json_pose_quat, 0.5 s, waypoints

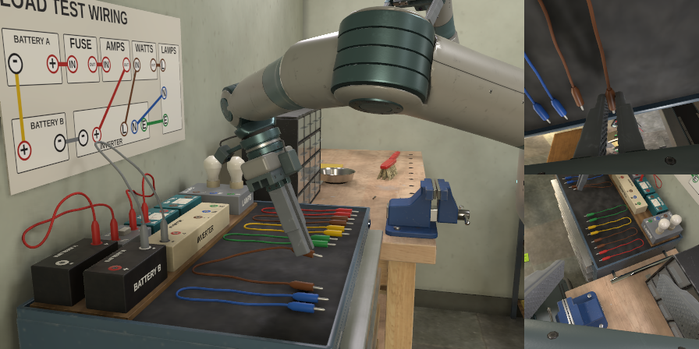R 391 -314 428, 33 55 -77, 86 -51 0, 128. L 520 280 53, -39 6 -92, -13 -99 -1, 11. Base. Camera 362 1097 344, 26 -94 -20, -96 -27 -1
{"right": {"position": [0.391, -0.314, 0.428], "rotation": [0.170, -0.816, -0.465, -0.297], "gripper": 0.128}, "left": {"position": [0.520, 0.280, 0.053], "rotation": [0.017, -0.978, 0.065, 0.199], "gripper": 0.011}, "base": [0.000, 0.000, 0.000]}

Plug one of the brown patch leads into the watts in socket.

{"right": {"position": [0.391, -0.315, 0.428]}, "left": {"position": [0.613, 0.175, 0.107], "rotation": [-0.016, -0.982, 0.143, -0.120], "gripper": 0.000}}
